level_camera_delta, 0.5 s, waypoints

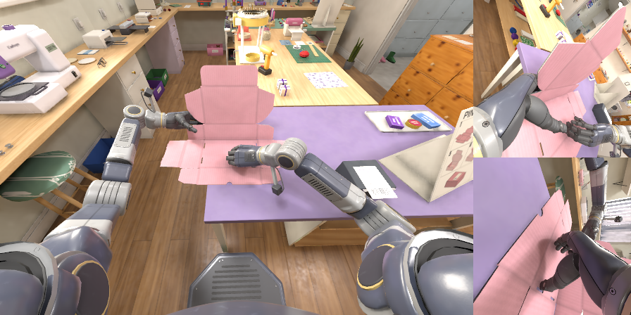R 27 499 378, -2 81 58, -100 -2 -1, 86, tips 11 -5 123, 13 102 123, 3 92 125, -12 91 122, -28 92 108. L -143 417 499, 90 17 -40, -33 -31 -89, 93, tips 15 6 124, 22 -102 125, 4 -101 125, -12 -100 122, -27 -99 105. Base. Head -2 51. Camera 1311, 0 78 62, 100 0 0

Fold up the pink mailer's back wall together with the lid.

R498514499497499495485t504510501i507493502m502500500r500500500l500500500 L487512473531526510503t500504500i499501501m500495500r500495500l500496498 B500500500
